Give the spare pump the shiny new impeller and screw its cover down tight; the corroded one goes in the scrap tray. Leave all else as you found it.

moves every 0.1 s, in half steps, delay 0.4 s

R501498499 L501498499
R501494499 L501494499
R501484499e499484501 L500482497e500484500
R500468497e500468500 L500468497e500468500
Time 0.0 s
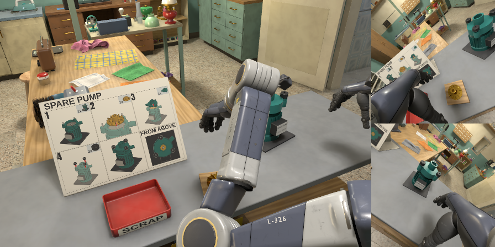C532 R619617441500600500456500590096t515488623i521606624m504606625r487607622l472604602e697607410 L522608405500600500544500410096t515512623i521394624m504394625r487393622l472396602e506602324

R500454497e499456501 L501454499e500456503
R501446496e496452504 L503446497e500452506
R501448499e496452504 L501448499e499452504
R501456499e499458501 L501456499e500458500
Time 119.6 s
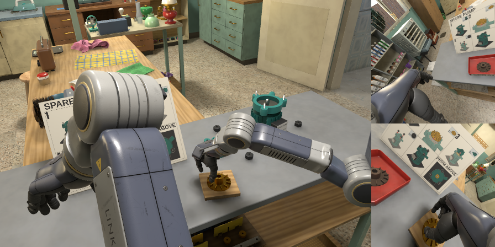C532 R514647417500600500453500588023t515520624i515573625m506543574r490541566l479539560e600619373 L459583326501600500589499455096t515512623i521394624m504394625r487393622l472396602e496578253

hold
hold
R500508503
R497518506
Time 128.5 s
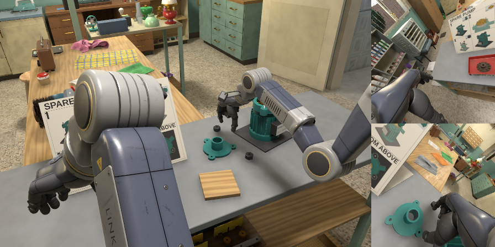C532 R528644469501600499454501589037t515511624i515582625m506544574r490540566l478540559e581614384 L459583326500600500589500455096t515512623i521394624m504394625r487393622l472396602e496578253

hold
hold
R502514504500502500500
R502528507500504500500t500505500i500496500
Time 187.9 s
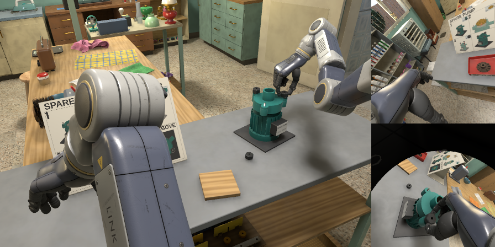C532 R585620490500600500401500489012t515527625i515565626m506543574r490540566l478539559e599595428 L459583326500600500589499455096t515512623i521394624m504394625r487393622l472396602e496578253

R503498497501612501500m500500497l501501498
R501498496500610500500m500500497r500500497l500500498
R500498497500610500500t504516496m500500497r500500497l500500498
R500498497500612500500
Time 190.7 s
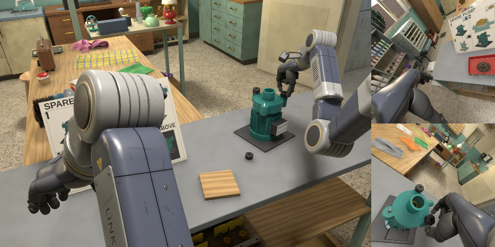C532 R585619489501600500451501587018t515524624i515570625m507543572r490541561l478539557e589609406 L459583326500600500589500455096t515512623i521394624m504394625r487393622l472396602e496578253

R504502498499390501500i500490500
R503502497499414501500i500496500
R503498497500460500500t500501500
R501498496500490500500t500506499i501492498m500500499r500500499
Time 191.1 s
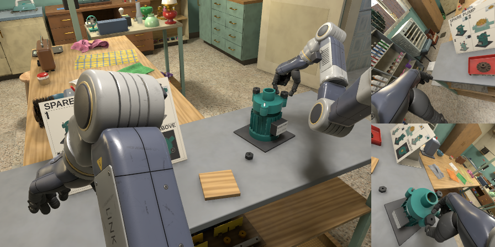C532 R585620490501600500403501523016t515525624i515569625m507543574r490541564l479539559e596601422 L459583326500600500589500455096t515512623i521394624m504394625r487393622l472396602e496578253

Rt501513497i503486496m500500497r500500497l500500497
R503498497t501517495i503482494l501500497
R503498497500524500500m500500497r500500497
R503498497500566500500t501517495i502482494m500500497r500500497l501501498
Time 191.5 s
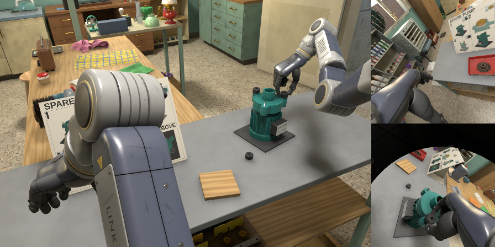C532 R585620490500600500401500483012t515527625i515566626m507543574r490540566l479539559e600594429 L459583326500600500589499455096t515512623i521394624m504394625r487393622l472396602e496578253

R500498497500598500500t502517495m500500497l501500498
R500498497500608500500t503517495m500500497r500500497l500500498e460552426
R501498499501610501500m500500497r500500497l500500498
R501498499500610500500
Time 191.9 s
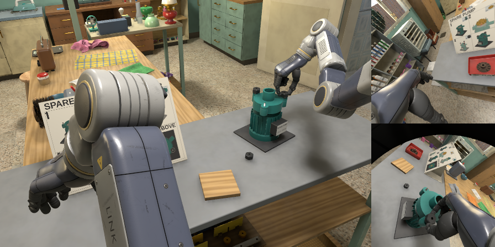C532 R585620490500600500400500506010t514529624i515564625m507543570r490540562l479539556e598598425 L459583326500600500589499455096t515512623i521394624m504394625r487393622l472396602e496578253

R500498497500610500500m500500497r500501498l500501498
R500498497500610500500
R500498497500610500500
R500498497500612500500m500501498r500501498l500501499
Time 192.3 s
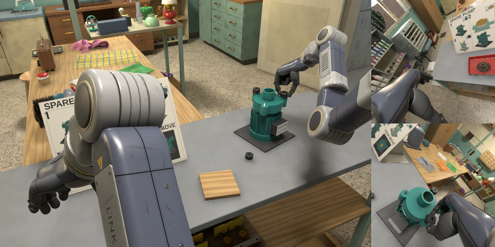C532 R585620490500600499437501577010t514529624i515564625m507544566r490540559l479540554e591608409 L459583326500600500589500455096t515512623i521394624m504394625r487393622l472396602e496578253

R500498497500612500500
R499498499499610499500
R499498499499610499500t503517495r499502499l500501499
R499498499499612499500
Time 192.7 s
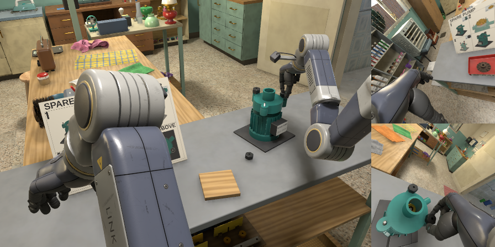C532 R586620490499600500515500599010t514529624i515564625m507544564r490541558l479541552e585611399 L459583326500600500589500455096t515512623i521394624m504394625r487393622l472396602e496578253

R499498499499612499500
R500498500499610499500
R501496499499584499500t502509498i501491498
R501496499497540500500t501500500i500500501
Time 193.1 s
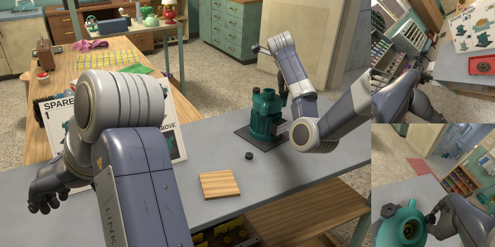C532 R586620490499600500583500556010t514529624i515564625m507545563r490542556l478542551e574604405 L459583326500600500589500455096t515512623i521394624m504394625r487393622l472396602e496578253

R501496499497484500500t501498500i500501500
R500496497499430501500t501497500i500502500
R500496497500400500500t500497500i500504499
R500494497501392499500t499497500
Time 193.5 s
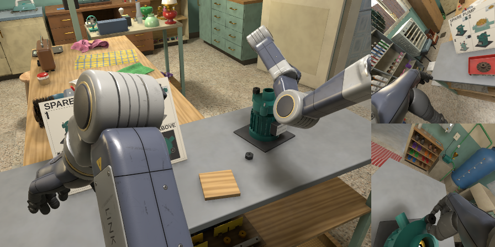C532 R586620490500600501600500500011t514528624i515565626m507545563r490543556l478542551e568593415 L459583326500600500589500455096t515512623i521394624m504394625r487393622l472396602e496578253

R500494497500390500500
R500494497500390500500t500499500m500499505r500499502l501498502
R503496500500390500500m500498507r500498506l500499503
R503498500500390500500m499499507l501498505
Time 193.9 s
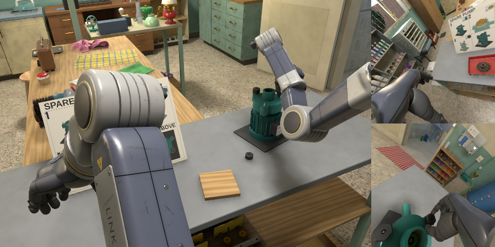C532 R586619490500600500580500560017t514525625i515569625m507544563r490543556l478542551e575604405 L459583326500600500589500455096t515512623i521394624m504394625r487393622l472396602e496578253

R503498500500390500500m499500505l500499504
R503500500501392501500r500500502l500500503
R503502500501392501500m500500502r500500502l500500503
R504504498499390501500t501500500m500500502r500500502l500500502
